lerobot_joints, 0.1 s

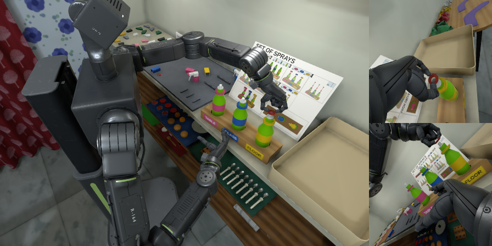R joints -9 48 -21 127 119 -22 11, 375 -73 937, -14 99 0, 99 14 0, 81, tips 13 -10 103, 18 89 104, 3 90 105, -11 90 102, -24 88 86. L joints 93 9 -82 77 71 -66 48, 586 -100 1030, -8 -14 -99, -90 43 1, 11, tips 15 -23 91, 15 -55 91, 6 -37 54, -8 -35 49, -18 -34 44. Torso joints 681. Base. Camera 181 -604 1569, 12 69 -71, 98 -21 -4
{"right_j1.pos": -8.6, "right_j2.pos": 48.1, "right_j3.pos": -21.0, "right_j4.pos": 126.8, "right_j5.pos": 119.3, "right_j6.pos": -21.8, "right_j7.pos": 11.0, "right_grip.pos": 100, "right_thumb_x.pos": 12.6, "right_thumb_y.pos": -10.4, "right_thumb_z.pos": 103.3, "right_index_x.pos": 17.7, "right_index_y.pos": 89.0, "right_index_z.pos": 104.3, "right_middle_x.pos": 3.3, "right_middle_y.pos": 89.6, "right_middle_z.pos": 105.3, "right_ring_x.pos": -10.5, "right_ring_y.pos": 89.9, "right_ring_z.pos": 102.2, "right_little_x.pos": -23.6, "right_little_y.pos": 87.9, "right_little_z.pos": 85.7, "left_j1.pos": 92.9, "left_j2.pos": 9.5, "left_j3.pos": -82.2, "left_j4.pos": 76.7, "left_j5.pos": 71.2, "left_j6.pos": -66.5, "left_j7.pos": 47.8, "left_grip.pos": 13, "left_thumb_x.pos": 14.8, "left_thumb_y.pos": -22.9, "left_thumb_z.pos": 90.6, "left_index_x.pos": 14.5, "left_index_y.pos": -54.7, "left_index_z.pos": 91.4, "left_middle_x.pos": 5.6, "left_middle_y.pos": -37.5, "left_middle_z.pos": 54.2, "left_ring_x.pos": -8.0, "left_ring_y.pos": -35.0, "left_ring_z.pos": 48.6, "left_little_x.pos": -18.0, "left_little_y.pos": -34.2, "left_little_z.pos": 44.0, "t1.pos": 681.2, "forward.pos": 0.0, "left.pos": 0.0, "turn_left.pos": 0.0}

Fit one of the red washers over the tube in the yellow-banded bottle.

{"right_j1.pos": -8.6, "right_j2.pos": 48.1, "right_j3.pos": -21.0, "right_j4.pos": 126.8, "right_j5.pos": 119.3, "right_j6.pos": -21.8, "right_j7.pos": 11.0, "right_grip.pos": 100, "right_thumb_x.pos": 12.5, "right_thumb_y.pos": -10.3, "right_thumb_z.pos": 103.3, "right_index_x.pos": 17.8, "right_index_y.pos": 89.0, "right_index_z.pos": 104.3, "right_middle_x.pos": 3.3, "right_middle_y.pos": 89.6, "right_middle_z.pos": 105.3, "right_ring_x.pos": -10.6, "right_ring_y.pos": 89.9, "right_ring_z.pos": 102.2, "right_little_x.pos": -23.7, "right_little_y.pos": 87.8, "right_little_z.pos": 85.8, "left_j1.pos": 93.2, "left_j2.pos": 9.3, "left_j3.pos": -82.9, "left_j4.pos": 76.9, "left_j5.pos": 70.3, "left_j6.pos": -66.8, "left_j7.pos": 47.9, "left_grip.pos": 0, "left_thumb_x.pos": 15.2, "left_thumb_y.pos": -26.3, "left_thumb_z.pos": 88.5, "left_index_x.pos": 15.1, "left_index_y.pos": -49.7, "left_index_z.pos": 89.4, "left_middle_x.pos": 5.7, "left_middle_y.pos": -37.5, "left_middle_z.pos": 54.2, "left_ring_x.pos": -8.0, "left_ring_y.pos": -35.1, "left_ring_z.pos": 48.5, "left_little_x.pos": -17.8, "left_little_y.pos": -34.2, "left_little_z.pos": 43.9, "t1.pos": 681.2, "forward.pos": 0.0, "left.pos": 0.0, "turn_left.pos": 0.0}
